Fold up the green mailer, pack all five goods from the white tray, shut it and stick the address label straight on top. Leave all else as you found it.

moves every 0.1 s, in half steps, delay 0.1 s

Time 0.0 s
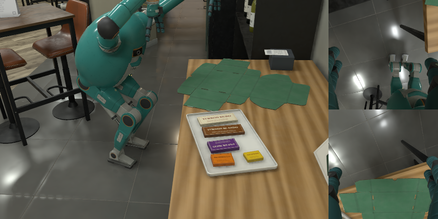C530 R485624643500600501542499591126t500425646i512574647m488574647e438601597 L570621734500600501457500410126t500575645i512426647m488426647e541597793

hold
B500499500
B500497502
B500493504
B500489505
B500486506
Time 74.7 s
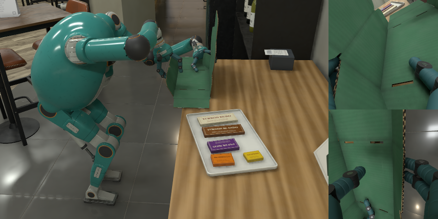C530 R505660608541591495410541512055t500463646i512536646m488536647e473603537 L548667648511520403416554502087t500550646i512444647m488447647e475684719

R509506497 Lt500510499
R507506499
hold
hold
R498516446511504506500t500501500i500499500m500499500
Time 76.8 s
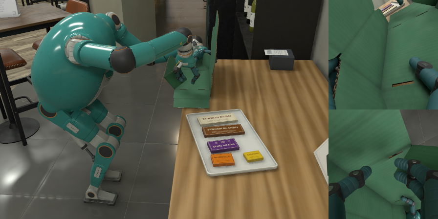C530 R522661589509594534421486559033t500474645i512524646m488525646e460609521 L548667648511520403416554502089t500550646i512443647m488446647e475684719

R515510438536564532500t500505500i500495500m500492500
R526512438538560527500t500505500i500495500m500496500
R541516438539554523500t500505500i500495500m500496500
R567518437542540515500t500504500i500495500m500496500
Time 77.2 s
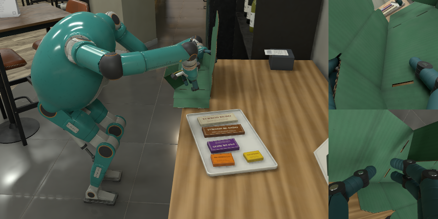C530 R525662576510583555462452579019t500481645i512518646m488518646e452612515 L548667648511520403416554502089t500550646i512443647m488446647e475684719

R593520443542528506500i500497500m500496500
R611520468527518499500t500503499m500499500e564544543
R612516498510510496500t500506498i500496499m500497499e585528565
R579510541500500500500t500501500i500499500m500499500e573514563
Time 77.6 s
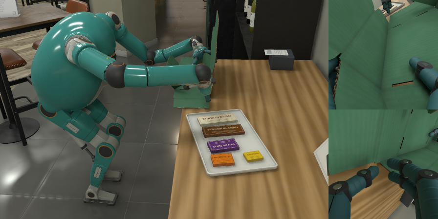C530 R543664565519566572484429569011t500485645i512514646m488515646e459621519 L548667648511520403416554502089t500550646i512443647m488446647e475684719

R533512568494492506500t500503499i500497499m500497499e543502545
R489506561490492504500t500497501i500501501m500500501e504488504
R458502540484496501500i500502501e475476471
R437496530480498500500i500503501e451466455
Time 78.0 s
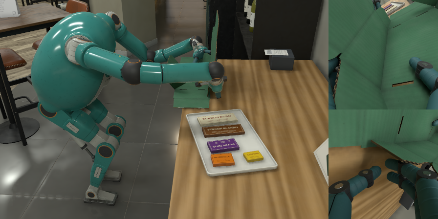C530 R551666576516568571483431570006t500488644i512511646m488513646e468622528 L548667648511520403416554502089t500550646i512443647m488446647e475684719

R429496536476496498500i500503500e454460461
R440496550472496497500e472458480
R456496570472498497500i500503501e499458501
R482496582466506494500
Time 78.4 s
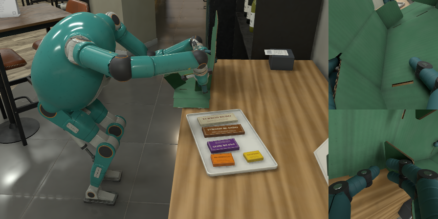C530 R537665584516579559481444581010t500486645i512513646m488514647e460614520 L548667648511520403416554502089t500550646i512443647m488446647e475684719

R506500586463512491500i500501500
R533502583465514490500i500499500
R543502559472510491500
R506502494497500500500i500499500
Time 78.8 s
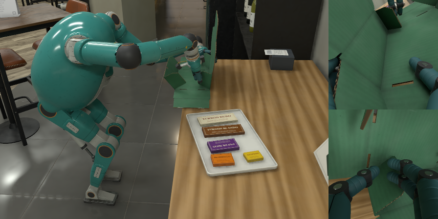C530 R536665601524590536484467593010t500486645i512514647m488513647e468607529 L548667648511520403416554502089t500550646i512443647m488446647e475684719

R462502426525492509500t500498500i500501500m500504500
R458502388534494512500e411518414
R469500388522502509500t500496500i500504500m500505500e419508434
R459490412494526506500t500489500i500511500m500510500e427478454
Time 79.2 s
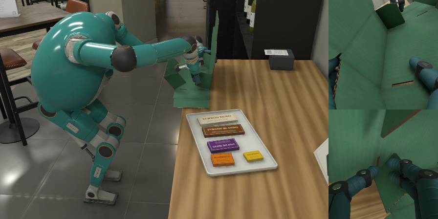C530 R532664591521587544483459590013t500484645i512514647m488515647e460608522 L548667648511520403416554502089t500550646i512443647m488446647e475684719

R437482438470550504500t500496500i500504500m500503500
R440484458475566502500t500490500i500510500m500509500
R457494467493576501500t500497500i500504500m500504500
R471502473511582500500t500489500i500511500m500512500
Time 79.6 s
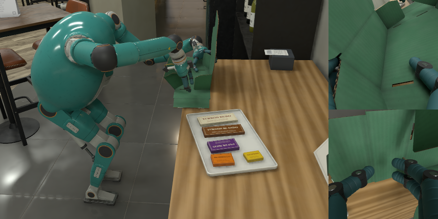C530 R521661576530592526513468594028t500477645i512522647m488522647e446602514 L548667648511520403416554502089t500550646i512443647m488446647e475683719

R476506476520584497500t500497500i500503500m500503500
R479508478524584496500t500490500i500510500m500510500
R481508480524584496500t500497500i500504500m500503500
R481508480524584496500t500489500i500511500m500511500
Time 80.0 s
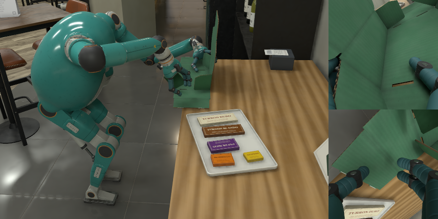C530 R514661570544589515564458565044t500469646i512530647m488530647e437601510 L548667648511520403416554502089t500550646i512443647m488446647e475683719

R481506480524586496500t500497500i500503500m500503500e486494497
R481506480524586496500t500490500i500510500m500510500
R482506481524584496500t500497500i500504500m500504500
R481508480525584498500t500489500i500511500m500511500
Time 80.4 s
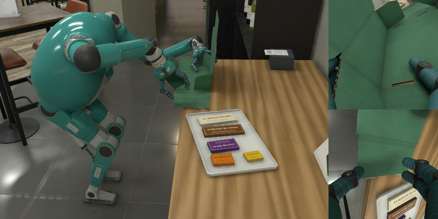C530 R509662566550586500586450508060t500461646i512538647m488538647e433601509 L548667648511520403416554502089t500550646i512443647m488446647e475684719

R481506480524584496500t500497500i500504500m500504500
R482506481524586496500t500489500i500511500m500511500
R485508481523580498500t500487500i500513500m500513500
R492506489514550497500i500512499
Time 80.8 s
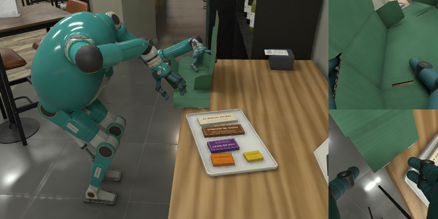C530 R504663561547587485570452447077t500452646i512547647m488547647e435602510 L548667648511520403416554502089t500550646i512443647m488446647e475684719

Re504492504
hold
hold
hold
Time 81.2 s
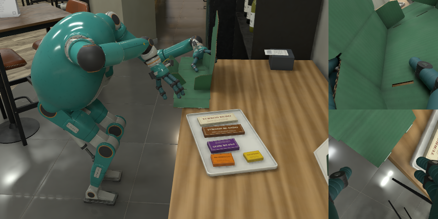C530 R502664560544587480556455430100t500441646i512558647m488558647e437601510 L548667648511520403416554502089t500550646i512443647m488446647e475684719

R520536497497502491500t500499500i500501500m500502500
R538568496498502477500t500497500i500503500m500503500
R550574494506492463500
R555560491512482452500
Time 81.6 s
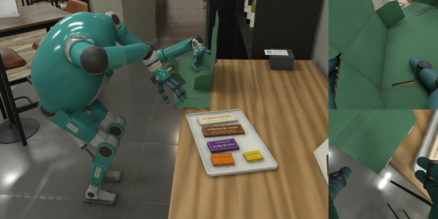C530 R506670559550584478552451430102t500440646i512560647m488559647e439604510 L548667648511520403416554502089t500550646i512443647m488446647e475684719

R541520491515482463500t500501500i500498500m500499500
R521464493517492492500i500498500
R510426502521496513500t500505500i500495500m500497500
R511420517527486522500t500500499m500496500
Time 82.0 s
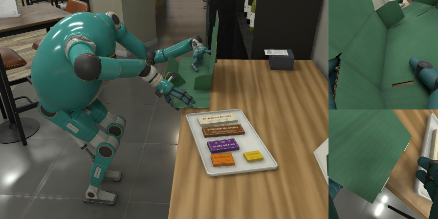C530 R514673558569572492547447429104t500439646i512560647m488560647e432607507 L548667648511520403416554502089t500550646i512443647m488446647e475684719

R514436534529470522500t500499500i500495500m500491500
R516460548534456520500i500495500m500496500
R516478557535446519500i500495500m500496499
R510490560532438516500i500495500m500496499
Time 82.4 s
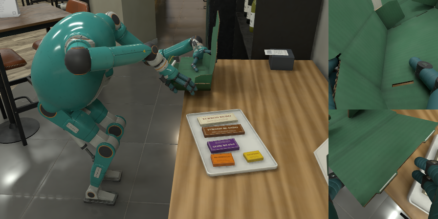C530 R516660565556581520567470432098t500439645i512554646m488553647e427602507 L548667648511520403416554502089t500550646i512443647m488446647e475684719

R502498562528434512500t500502500i500500501m500501500
R481508563521434507500t500508500i500498500m500498500 L503532497503498483500
R461518563511434503500t500504500i500506500m500506500e532510508 L500528497503498472500
R450520563500456500500t500498500i500510500m500508500e520502506 L497526497502496465500
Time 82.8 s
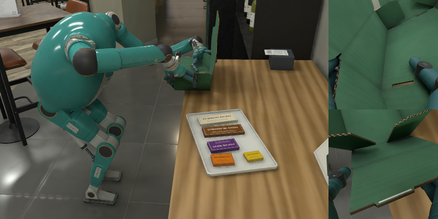C530 R515658579531577555593487465094t500441646i512553647m488552647e433604508 L548667648511519402417556502088t500549646i512443647m488446647e475684719

R450516560492488497500t500499500i500506500m500504500e503492503 L497526497502496465500
R465514550490518498500t500495500i500507500m500506500 L501528496503496472500
R489506538494538500500
R502504534499546501500
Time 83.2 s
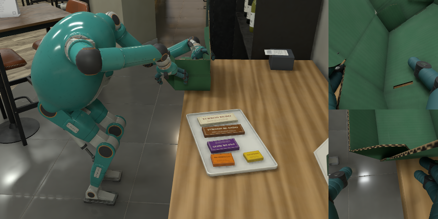C530 R504661591525579556596485478102t500441646i512563646m488558647e435603509 L546665649514515402426567500087t500548646i512443647m488446647e472686719

R514500529501542499500t500505500i500495501m500495500
R531494515504530496500i500491501m500495500
R545486504502516487500t500511500i500488500m500489500
R554476498496508467500t500502500i500489500m500495500
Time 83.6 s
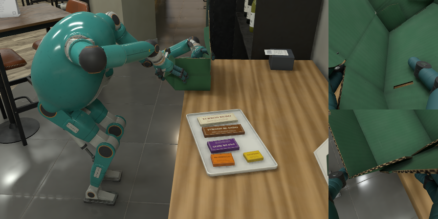C530 R506661596541578547586485451099t500442646i512561647m488557647e438602510 L546665649514515402426567500087t500548646i512442647m488446647e472686719

R547474499494502462500t500495500i500496500m500495500
R525484500495500477500i500495500m500497500
Rt500506501i500495500m500494500
Rt500519501i500487500m500488500
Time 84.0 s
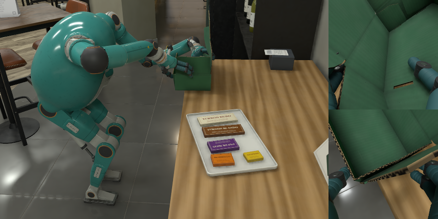C530 R514656596557570543579467449095t500439646i512553647m488551647e439603511 L546665649514515402426567500087t500548646i512442647m488446647e472686719

Rt500528500i500482500m500483500
Rt500517500i500487500m500490500
Rt500512498i500487499m500492499
Rt500506498i500492499m500497499
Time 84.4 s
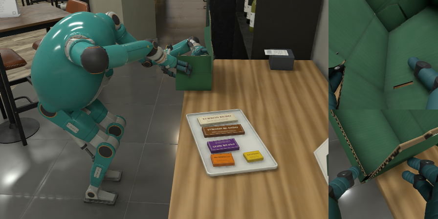C530 R514656596558569543579466449066t500456647i512543647m488536647e439603511 L547665649515515402426567499087t500548646i512441646m488446647e471686719

R507500502497492497500t500504499i500493500m500499500
R511492509485470479500t500501500i500498500m500505501
R515486519474448467500t500499500i500501500m500509501
R512490530465438481500t500497500i500503500m500511500e528488515
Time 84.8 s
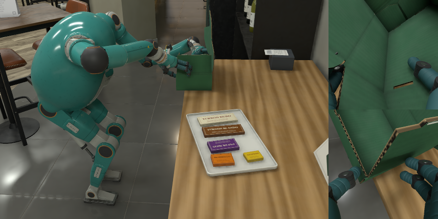C530 R515655597558568545581459457065t500456646i512542647m488535646e439603510 L547665649515515402426567499088t500548646i512441646m488446647e471686719

R511502531460442502500t500499500i500499500m500504500e555478531
R509514533456450526500t500503500m500496499
R508526531448458547500t500508499i500493500m500491499
R505534528447474560500t500507500
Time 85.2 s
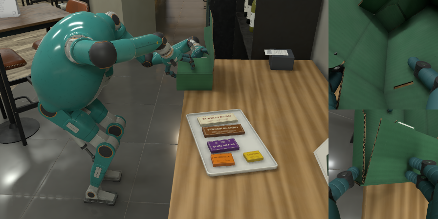C530 R516654602541579546588452504073t500454646i512545646m488543646e449599516 L547665649515516402426568499088t500548646i512440646m488446647e471686719

R504542518449494569500t500506500i500496500
R504544504454518567500t500506500i500495500m500489500 L503530494
R503540494459536562500t500506500i500494500m500489500e576498604
R493530484468520536500t500503500i500497500m500494500
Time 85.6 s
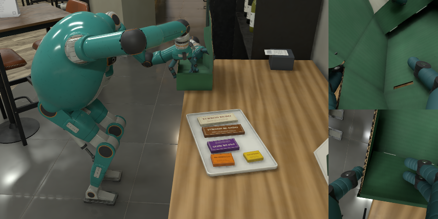C530 R517661606498599516598499518059t500462645i512539646m488538646e473597538 L547665649515516402426568499088t500548646i512440646m488446647e471686719

R481516477479478507500i500498500m500499500
R479508467489442491500t500491500i500508500m500511501
R492506460497426491500t500488501i500509501m500512501
R505506465499430499500t500492500i500507500
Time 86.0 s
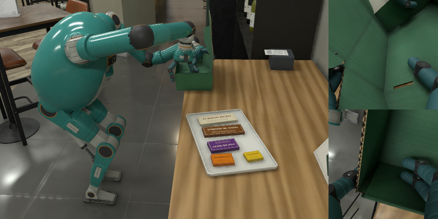C530 R513665601487599497595513527057t500463645i512537646m488537646e476596544 L547665649515516402426568499088t500548646i512440646m488446647e471686719

R517506478496444501500t500501500i500499500m500501500e500500500
R524508488494454500500i500495500m500501500
R526506492493458498500t500505500i500494500
R523506495496454496500t500507500i500494500
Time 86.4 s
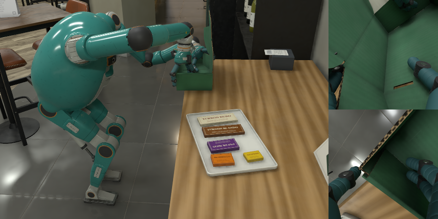C530 R515666596493599490574512566068t500457646i512541647m488545647e476596543 L547665649515516402426568499088t500548646i512440646m488446647e471686719

R520506500500448492500t500506499i500497499m500494499
R518508502503444489500t500511498i500493499m500489499
R518508502502444487500t500517496i500488498m500483498e490502484
R518508502504448487500t500513497i500490498m500487499e486500480
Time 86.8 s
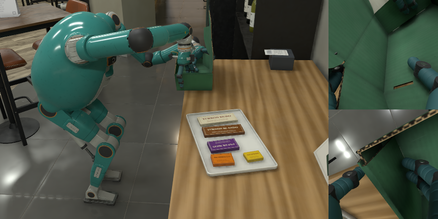C530 R519667596503599488545509589056t500465645i512535646m488542646e476598542 L547665649515516402426568499088t500548646i512440646m488446647e471686719

R516508502509452489500t500511497i500490498m500488499
R513512499520468492500t500501500i500497499m500496500
R509518497531486495500t500503500i500495500m500496500
R506516497528496498500t500498501i500499500m500501500
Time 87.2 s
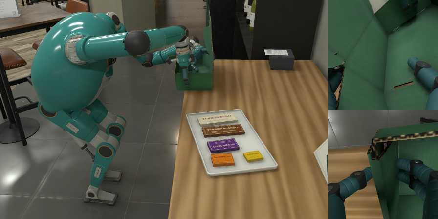C530 R522668597515599499513499599031t500479642i512527645m488528645e472600536 L547665649515516402426568499088t500547646i512440646m488446647e472687719

R503508497514500500500t500502500i500496500m500498500
Rt500502499i500496499m500498499
Rt500516495i500482496m500483496
Rt500516495i500482496
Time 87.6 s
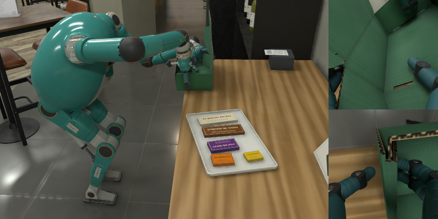C530 R523670597516598512511486598029t500480642i512526645m488527645e469602531 L547665649515516402426568499088t500548646i512440646m488446647e472687720

Rt500513496i500483496m500486497
Rt500510498i500487497m500489498
Rt500510498
Rt500511496i500490497m500491498
